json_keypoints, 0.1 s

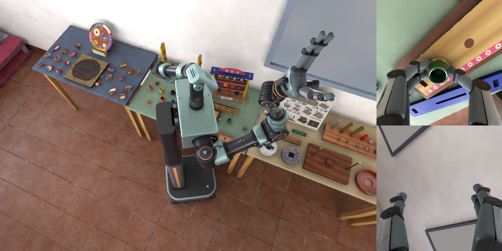R 321 -258 2088, 22 -31 93, 15 95 28, 126, tips 0 -75 146, 12 74 147, -12 74 147. L 65 439 804, 0 0 -100, 28 -96 0, 35, tips 0 26 145, 12 -26 147, -12 -26 147. Base. Camera -34 -596 2553, 3 44 -90, 99 -12 -3
{"right": {"points": [294.3, -221.0, 1977.0, 310.0, -326.9, 2067.8, 331.9, -188.3, 2108.3], "thumb": [0.0, -74.9, 145.6], "index": [11.5, 73.6, 146.7], "middle": [-11.5, 73.6, 146.7]}, "left": {"points": [65.9, 439.1, 924.4, 73.1, 412.5, 804.4, 57.7, 465.3, 804.4], "thumb": [0.0, 25.6, 145.5], "index": [11.5, -26.4, 146.7], "middle": [-11.5, -26.5, 146.8]}, "base": [0.0, 0.0, 0.000]}

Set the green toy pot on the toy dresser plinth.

{"left": {"points": [65.6, 439.3, 923.3, 71.0, 419.3, 803.3, 59.4, 458.9, 803.3], "thumb": [0.0, 24.6, 145.0], "index": [11.5, -25.9, 146.2], "middle": [-11.5, -26.0, 146.2]}, "base": [0.0, -0.1, 0.000]}
